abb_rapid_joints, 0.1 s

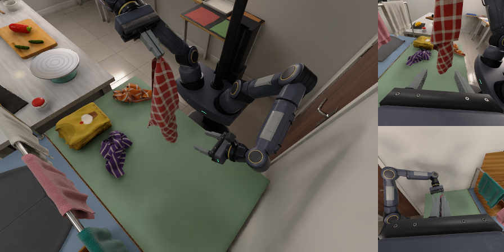R joints -6 38 65 33 -13 89 -38, 483 33 1414, 6 88 -47, 100 -7 0, 2. L joints 35 21 17 85 36 85 -110, 466 233 1109, 8 -88 -46, -100 -9 0, 69. Torso joints 496. Base. Camera 773 366 1747, -43 -29 -86, -65 75 7
T_ROB_R: MoveAbsJ [-6.2,37.8,64.8,32.6,-13.3,88.5,-37.9], vmax, fine, tool0;
T_ROB_R: g_MoveTo 1.9;
T_ROB_L: MoveAbsJ [34.9,20.8,17.2,85.4,35.6,85.5,-110.4], vmax, fine, tool0;
T_ROB_L: g_MoveTo 68.9;
Set_torso [496.3];
Set_base [0.0,0.0,0.0];

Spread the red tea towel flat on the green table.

T_ROB_R: MoveAbsJ [-3.5,35.2,64.2,37.8,-13.3,83.5,-35.1], vmax, fine, tool0;
T_ROB_R: g_MoveTo 2.3;
T_ROB_L: MoveAbsJ [35.4,17.4,17.2,90.1,38.3,81.5,-110.0], vmax, fine, tool0;
T_ROB_L: g_MoveTo 65.9;
Set_base [-0.1,-0.1,0.0];
